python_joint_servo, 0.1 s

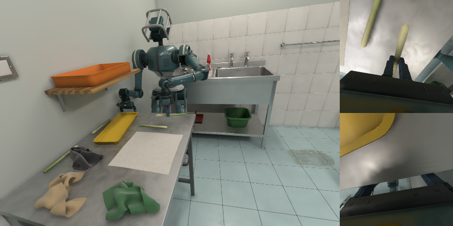R joints 7 7 -5 108 8 -114 8, 387 -229 778, 0 0 -100, 0 -100 0, 110. L joints 69 32 -77 81 72 -89 -30, 525 166 873, 0 1 -100, -98 -20 -1, 15. Torso joints 409. Base. Camera 1434 484 1330, -86 -29 -42, -27 96 -10
right.servo_j([0.121, 0.116, -0.088, 1.887, 0.137, -1.994, 0.131])
right.gripper.move(0.110)
left.servo_j([1.210, 0.550, -1.343, 1.418, 1.257, -1.558, -0.532])
left.gripper.move(0.015)
torso.move(0.409)
base.move(0.000, 0.000, 0.000)

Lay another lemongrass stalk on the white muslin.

left.servo_j([1.218, 0.583, -1.323, 1.474, 1.267, -1.591, -0.436])
left.gripper.move(0.010)
